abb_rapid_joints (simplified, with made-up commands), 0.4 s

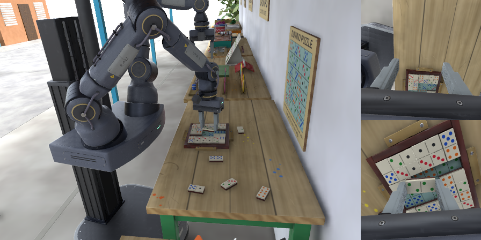R joints -32 54 10 95 -32 49 -18, 393 82 59, 0 0 -100, -99 13 0, 46. L joints 8 -12 -5 108 -21 79 -88, 297 359 281, 0 0 -100, 98 20 0, 70. Torso joints 397. Base. Camera 660 -826 518, -36 84 -41, 93 36 -8
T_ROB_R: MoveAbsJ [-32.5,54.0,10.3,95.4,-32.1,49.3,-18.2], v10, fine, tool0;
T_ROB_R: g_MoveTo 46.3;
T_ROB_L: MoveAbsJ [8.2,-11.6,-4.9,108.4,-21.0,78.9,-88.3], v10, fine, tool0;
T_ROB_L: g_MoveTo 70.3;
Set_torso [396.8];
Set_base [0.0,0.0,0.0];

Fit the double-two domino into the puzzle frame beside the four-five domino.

T_ROB_R: MoveAbsJ [-32.8,52.1,13.0,105.5,-37.2,43.9,-25.9], v150, fine, tool0;
T_ROB_R: g_MoveTo 36.3;
Set_base [-0.1,-0.2,0.0];
